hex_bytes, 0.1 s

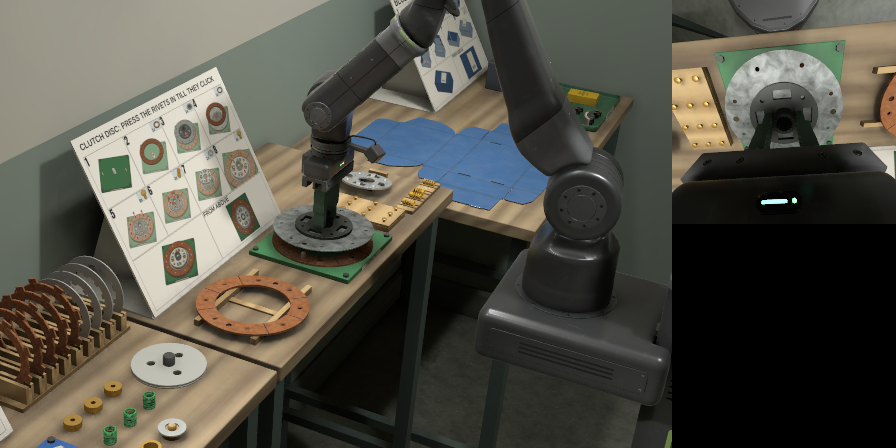R 43 876 1761, 0 100 0, -43 0 -90, 32. Base. Camera 939, 3 45 89, 100 -7 0

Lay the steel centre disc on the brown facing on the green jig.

7FF7FD823800800800CDD800800800
